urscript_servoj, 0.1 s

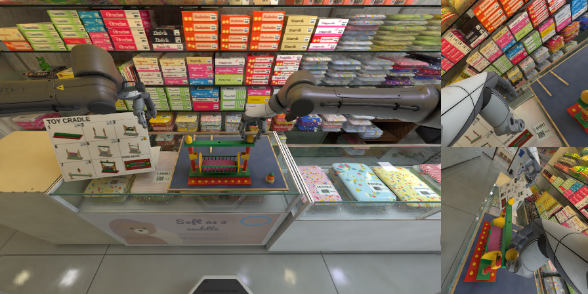R joints 84 68 -75 124 93 -47 6, 580 -114 1120, 2 0 -100, 36 93 1, 18, tips 15 31 134, 26 66 135, 7 64 136, -11 46 60. L joints 85 82 -75 129 67 -71 74, 614 272 1180, 0 0 -100, -100 -1 0, 49, tips 13 -18 134, 25 -84 135, 7 -84 136, -11 -43 71. Torso joints 780. Base. Head 0 43. Camera 138 1 1484, 73 0 -68, 0 -100 0
servoj([1.4580, 1.1922, -1.3055, 2.1599, 1.6149, -0.8205, 0.0962]) # right
rq_move(210) # right
set_thumb([0.015, 0.031, 0.134]) # right
set_index([0.026, 0.066, 0.135]) # right
set_middle([0.007, 0.064, 0.136]) # right
set_ring([-0.011, 0.046, 0.060]) # right
servoj([1.4889, 1.4229, -1.3158, 2.2512, 1.1644, -1.2323, 1.2834]) # left
rq_move(134) # left
set_thumb([0.013, -0.018, 0.134]) # left
set_index([0.025, -0.084, 0.135]) # left
set_middle([0.007, -0.084, 0.136]) # left
set_ring([-0.011, -0.043, 0.071]) # left
set_torso([0.780])
set_base([0.000, 0.000, 0.0000])
set_head([0.0000, 0.7494])

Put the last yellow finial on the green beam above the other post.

servoj([1.4603, 1.1958, -1.3037, 2.1682, 1.6005, -0.8187, 0.1055]) # right
rq_move(247) # right
set_thumb([0.014, 0.045, 0.130]) # right
set_index([0.025, 0.060, 0.133]) # right
set_middle([0.007, 0.058, 0.133]) # right
set_ring([-0.011, 0.045, 0.061]) # right
servoj([1.4893, 1.4238, -1.3155, 2.2524, 1.1648, -1.2326, 1.2838]) # left
set_index([0.025, -0.083, 0.135]) # left
set_middle([0.007, -0.083, 0.136]) # left
set_base([0.000, 0.000, -0.0001])
set_head([0.0028, 0.7494])
